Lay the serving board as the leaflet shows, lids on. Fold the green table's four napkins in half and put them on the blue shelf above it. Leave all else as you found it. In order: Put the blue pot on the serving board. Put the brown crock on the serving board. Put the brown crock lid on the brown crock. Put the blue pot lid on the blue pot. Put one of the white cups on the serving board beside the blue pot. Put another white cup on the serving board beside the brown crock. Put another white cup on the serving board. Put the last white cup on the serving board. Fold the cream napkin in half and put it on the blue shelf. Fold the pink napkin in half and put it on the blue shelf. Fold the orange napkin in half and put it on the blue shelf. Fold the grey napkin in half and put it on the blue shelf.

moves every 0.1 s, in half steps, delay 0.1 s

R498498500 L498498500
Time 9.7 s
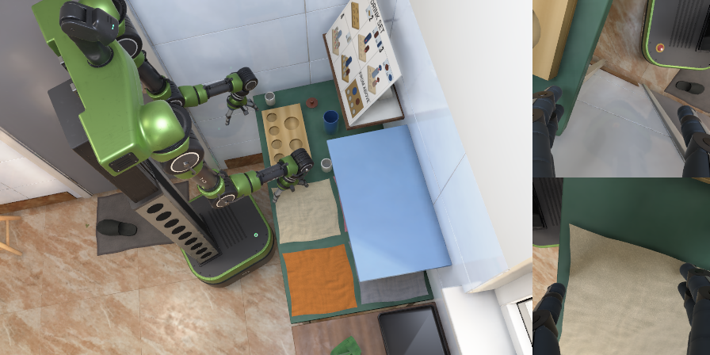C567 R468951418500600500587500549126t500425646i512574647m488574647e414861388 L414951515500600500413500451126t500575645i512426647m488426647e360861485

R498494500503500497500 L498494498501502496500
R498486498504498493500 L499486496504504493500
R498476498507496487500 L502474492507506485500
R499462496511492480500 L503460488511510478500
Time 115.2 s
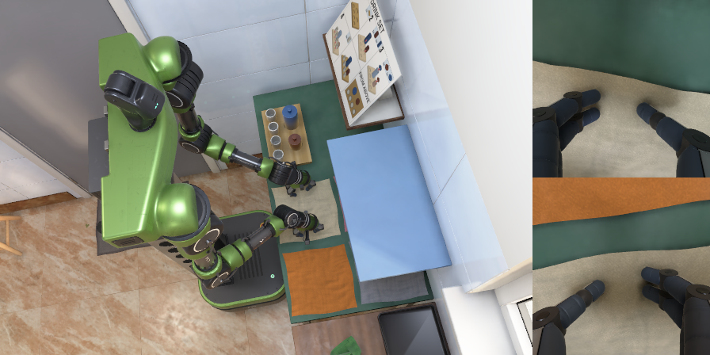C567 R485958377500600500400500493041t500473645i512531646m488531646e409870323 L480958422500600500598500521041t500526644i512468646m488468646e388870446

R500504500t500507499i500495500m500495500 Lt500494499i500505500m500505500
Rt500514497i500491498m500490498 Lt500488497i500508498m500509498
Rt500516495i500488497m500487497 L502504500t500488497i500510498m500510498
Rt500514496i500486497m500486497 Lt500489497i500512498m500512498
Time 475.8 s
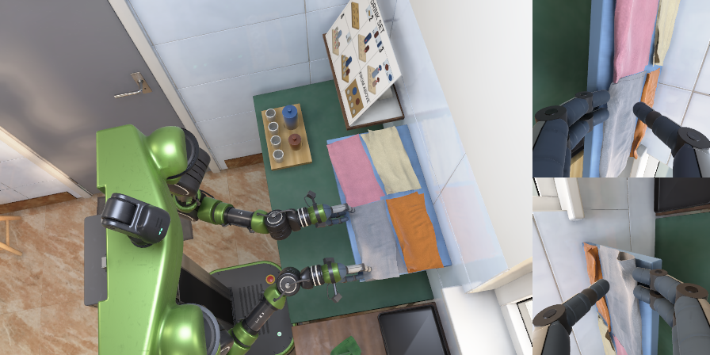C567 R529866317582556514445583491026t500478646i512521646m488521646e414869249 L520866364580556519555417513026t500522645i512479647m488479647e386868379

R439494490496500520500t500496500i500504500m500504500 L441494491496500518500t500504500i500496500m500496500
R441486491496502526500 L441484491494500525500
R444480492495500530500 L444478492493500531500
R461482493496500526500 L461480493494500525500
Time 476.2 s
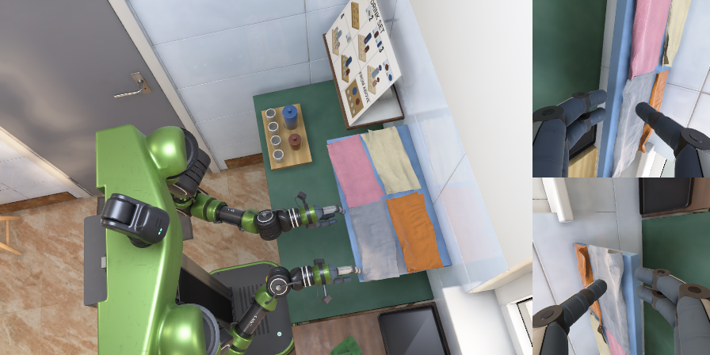C567 R520865315576564512437577490033t500474646i512524646m488524647e412868245 L511865363575564518562423515033t500526645i512476647m488476647e382866383

L477488495
hold
hold
hold
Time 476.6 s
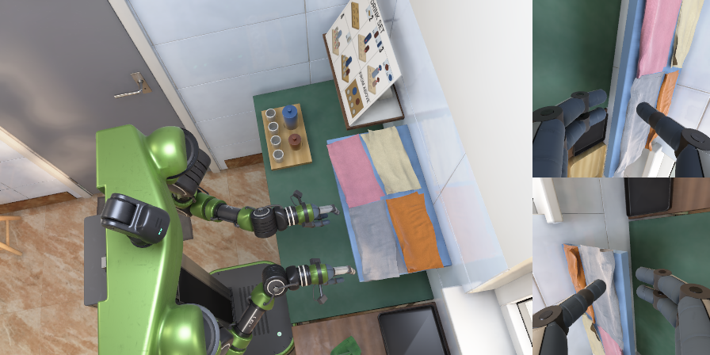C567 R516863315570571512430571489034t500474646i512525646m488525647e413868245 L507863362569571516568429517034t500526645i512475647m488475647e382866383

hold
R495502497500500502500t500499500i500502500m500502500 L494504501502500502500t500501500i500499500m500498500
R493508496499500504500t500496500i500504500m500504500 L492508500501500504500t500504500i500496500m500496500
R487516493498502508500t500496500i500504500m500504500 L485516501500502508500m500496500
R484522490497502512500i500503500m500503500 L484520500497502512500t500503500i500496500m500497500
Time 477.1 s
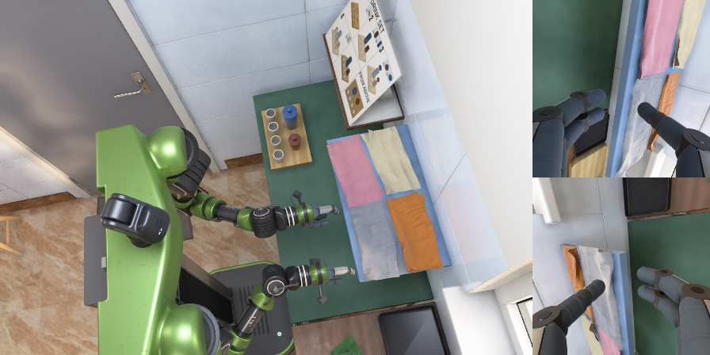C567 R515864314569572512429570489038t500472646i512527647m488527647e413868245 L506864362568571516570430517039t500528645i512473647m488473647e382866383

R478528487497502516500t500495500i500505500m500506500 L479526502497502516500t500505500i500495500m500495500
R477532485497502516500t500496500i500504500m500504500 L475530503496502518500t500504500
R475536484498502518500t500493500i500508500m500507500 L473534502496502518500t500507500i500493500m500493500
R475536484498504518500t500497500i500504500m500503500 L472536504496502518500t500503501i500497500m500496500
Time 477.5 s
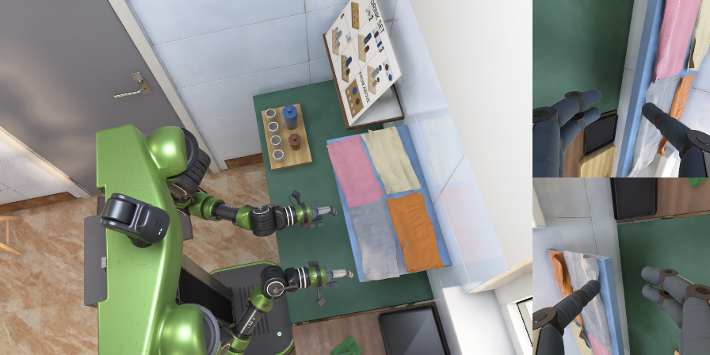C567 R512868312563577510424564488048t500467646i512532647m488532647e412868244 L503868363562577514575436517048t500533645i512468647m488468647e381866383

R475538484498504518500t500492500i500508500m500508500 L473538502497502516500t500508500i500492500m500492500
R475538484497502516500t500496500i500503500m500504500 L473538502497502516500t500503500i500496500m500496500
R475542482497502516500t500490500i500510500m500510500 L473540502497502516500t500510500i500490500m500490500
R473542482497502514500t500497500i500503500m500504500 L471542502497502516500t500503500i500496500m500497500
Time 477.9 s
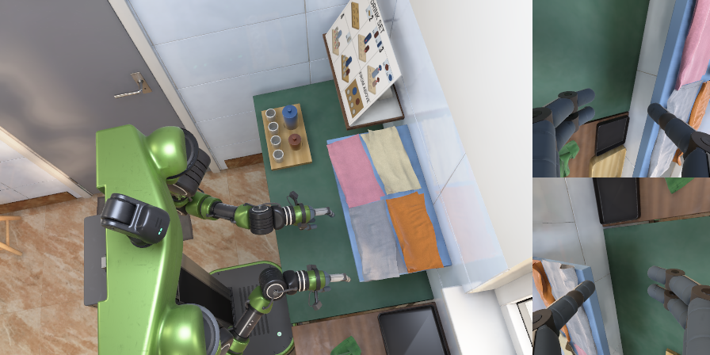C567 R509874310556582508418557489061t500460646i512538647m488538647e410867242 L499874363556582512580443517061t500540646i512462647m488462647e378865384

R473542482499502514500t500490500i500511500m500511500 L470542504497502514500t500510500i500490500m500490500
R473542484499502514500t500496500i500504500m500504500 L471544502499502514500t500504500i500496500m500496500
R473544484499500512500t500489500i500511500m500511500 L471544502499502512500t500511500i500489500m500489500
R475544484499500512500t500496500i500504500m500504500 L471546502499502512500t500504500i500496500m500496500
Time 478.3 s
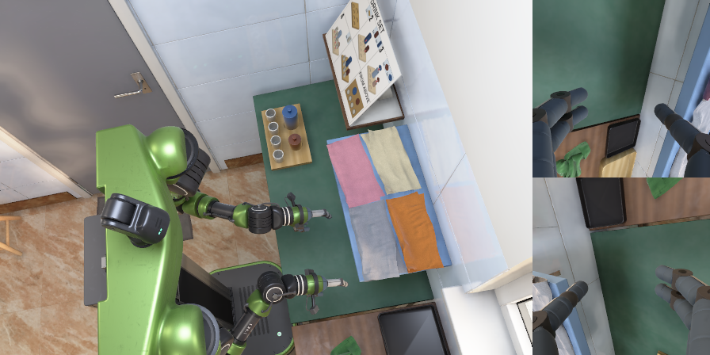C567 R505881307550586506414550489078t500452646i512547647m488547647e408866239 L495881363550586511585449517077t500548646i512453647m488454647e375863385

R475546482497500512500t500489500i500511500m500511500 L473546502497502512500t500511499i500489499m500489499
R475546482497502512500t500495500i500505500m500505500 L472546504497502512500t500505499i500495499m500495499
R473546482497502512500t500488500i500512500m500512500 L470546504497502512500t500512500i500488500m500488500
R473546482499502512500t500495499i500505499m500505499 L471546502497502512500t500503500i500496500m500496500
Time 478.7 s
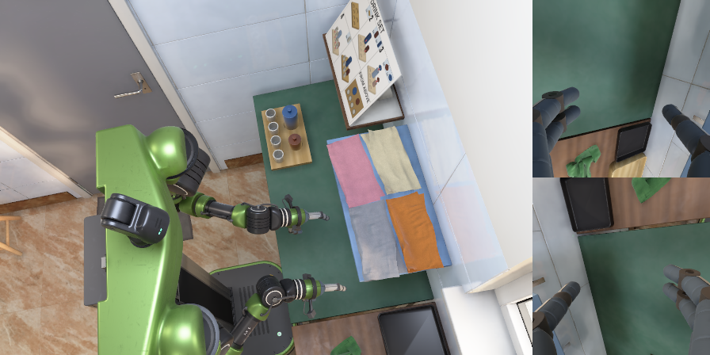C567 R501888305545589505411545489096t500443646i512556647m488556647e405864237 L490888364544589509588455517096t500557645i512444647m488444647e371862386

R473544484499500512500t500489499i500511499m500511499 L471546502497504512500t500510500i500490500m500490500
R475544484499500512500t500495500i500506500m500505500 L471544502497504512500t500504500i500496500m500496500
R475542484499500512500t500490500i500510500m500510500 L473544502497502512500t500511500i500489500m500489500
R477540485500500510500t500497500i500503500m500503500 L477540503497502512500t500504500i500496500m500496500
